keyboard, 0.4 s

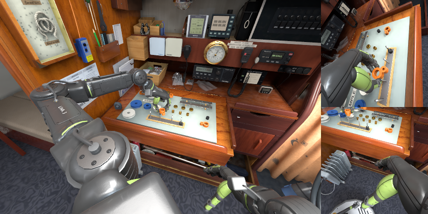R 155 467 165, -51 86 5, 29 12 95, 96, tips 15 -12 123, 21 106 124, 4 106 125, -13 107 122, -28 104 102. L 8 432 522, 0 100 0, -95 0 -33, 24, tips 15 -27 124, 24 -66 125, 6 -64 125, -10 -43 56, -22 -42 51. Base. Head 59 38. Camera 531, 0 62 78, 100 0 0

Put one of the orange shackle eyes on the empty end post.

L> a67 f6 w25 q35 x15
